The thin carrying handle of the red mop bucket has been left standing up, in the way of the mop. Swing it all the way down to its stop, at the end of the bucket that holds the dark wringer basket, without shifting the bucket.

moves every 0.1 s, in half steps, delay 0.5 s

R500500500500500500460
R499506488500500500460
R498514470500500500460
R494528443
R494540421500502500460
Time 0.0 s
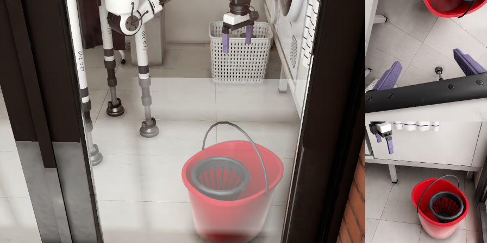C533 R545659614500600501425500434110e514615696

R491546407500502500460e538512427
R491548403498502500466e534510422
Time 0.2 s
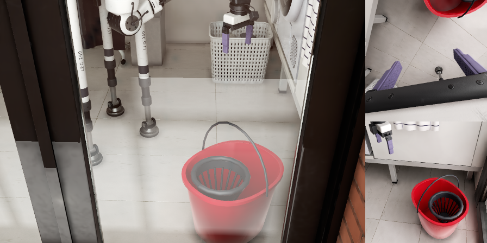C533 R545659613500600501425500434110e514615696

R491546403
R493548403
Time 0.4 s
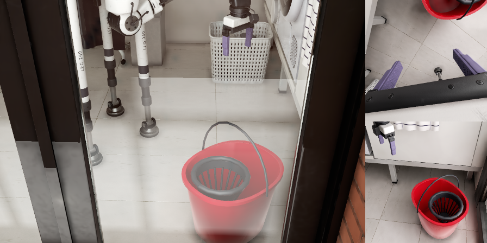C533 R545660610500600501425500434100e515615694

R491548403
R491548405498502498500
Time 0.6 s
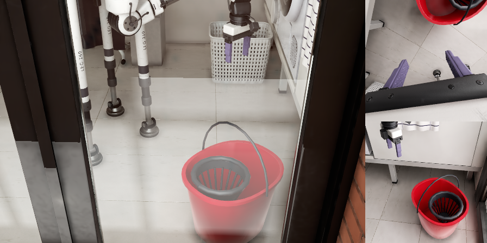C533 R544665601499600501424500434071e519617688

R491546405e513518411
R493548403
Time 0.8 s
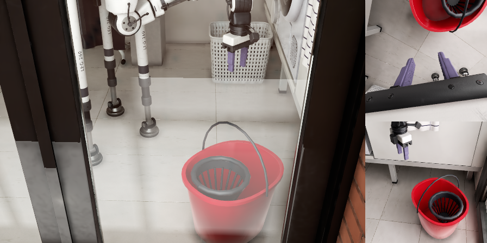C533 R543670590499600501424500435044e523617680

R491546405
R493546407498502500500
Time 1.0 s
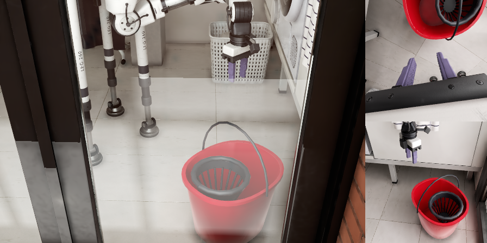C533 R542675580499600501424500435044e526620671

R494536423
R496526446
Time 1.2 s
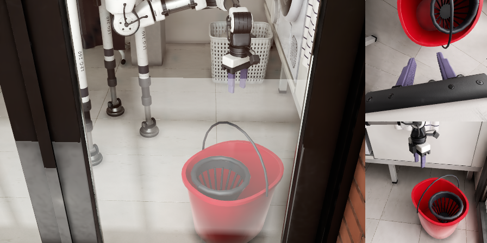C533 R541680570500600501424500436044e528623661

R498512470
R499506488
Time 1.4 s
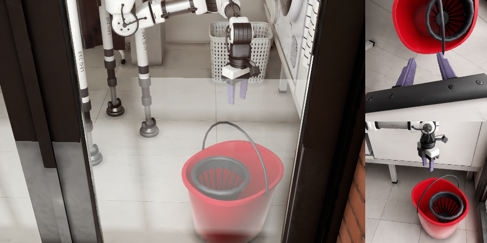C533 R540685560500600501424500436044e529625651

Re500494502
hold
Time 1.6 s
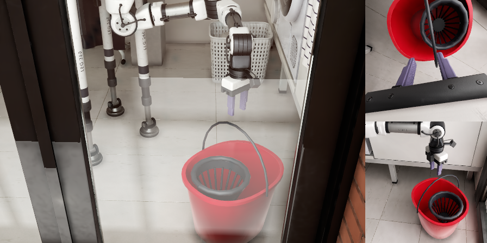C533 R540690550499600500423500436044e529628642

hold
hold
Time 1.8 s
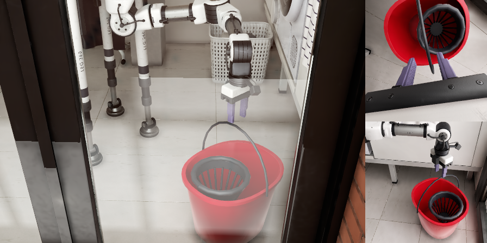C533 R539692546499600500423500436044e529631636

hold
R498518502
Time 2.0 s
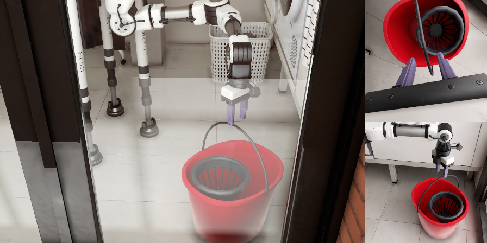C533 R539693545500600500423500436044e529631634

R496536502
R498546502
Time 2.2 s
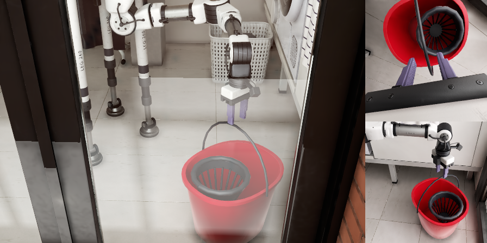C533 R539692545500600500423500436044e529630634

R500542502500502500467
R500534500
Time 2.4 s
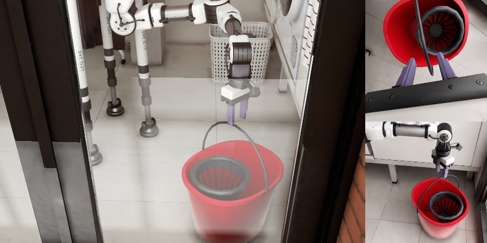C533 R539693545500600500423500436044e529630635

R498522500
R494510496e498496496
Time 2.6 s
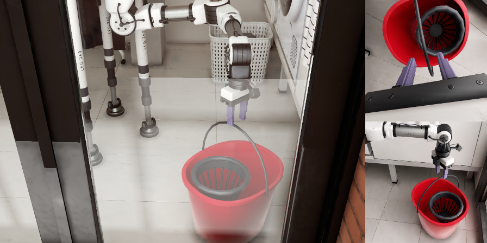C533 R539696545500600500423500436044e529632635

R489504491
R477502480
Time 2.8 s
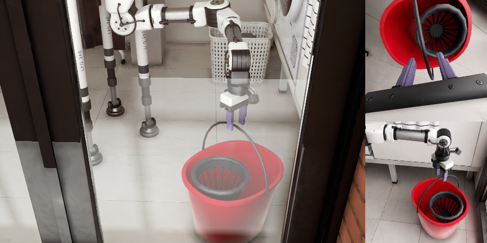C533 R539700545500600500423500436044e529634635

R466504473
R453510462
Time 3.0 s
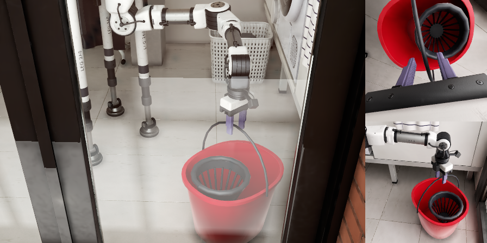C533 R538703545500600500422500437032e530636635

R443516454
R438526447e484508445
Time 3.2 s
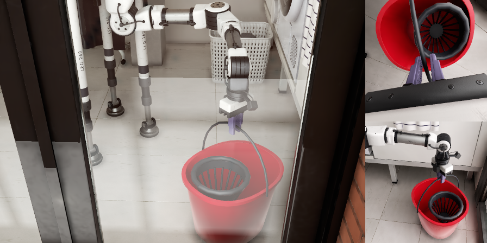C533 R538704545500600500422500437012e529636634

R436534447
R438542449
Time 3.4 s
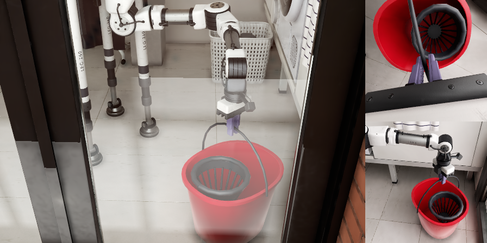C533 R535704543500600500422500437011e529636633

R440552451
R445558456
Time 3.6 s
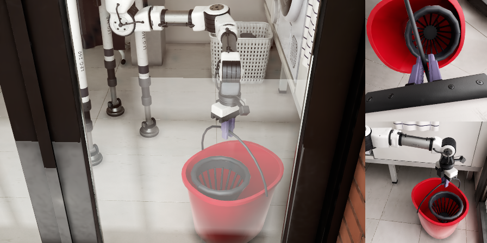C533 R530705538500600500422500437011e528637629

R449562460e477530454
R457564465e477532458
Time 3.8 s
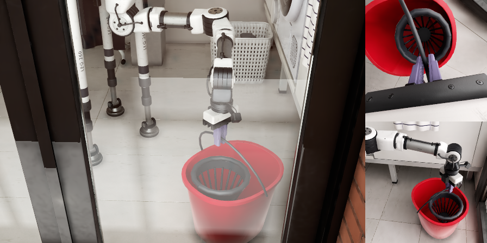C533 R523708533500600500422500437011e527638624

R464564469e477532462
R474562476
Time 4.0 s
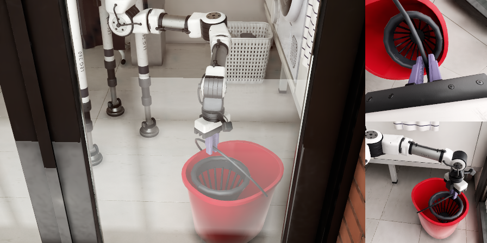C533 R515715526500600500422500437011e524642615

R479558482
R485552487
